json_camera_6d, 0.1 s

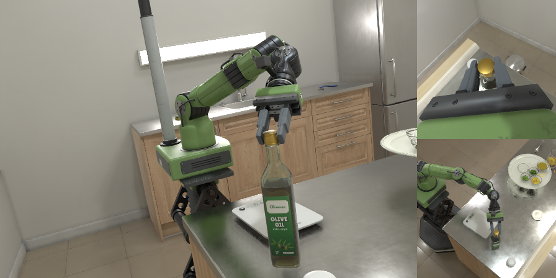R 127 -7 742, -26 77 -58, -89 4 45, 32. Camera 460, -16 -96 -22
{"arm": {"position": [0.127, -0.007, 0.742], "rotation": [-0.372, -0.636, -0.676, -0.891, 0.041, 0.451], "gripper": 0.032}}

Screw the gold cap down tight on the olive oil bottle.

{"arm": {"position": [0.128, -0.007, 0.743], "rotation": [-0.371, -0.636, -0.677, -0.892, 0.041, 0.450], "gripper": 0.056}}
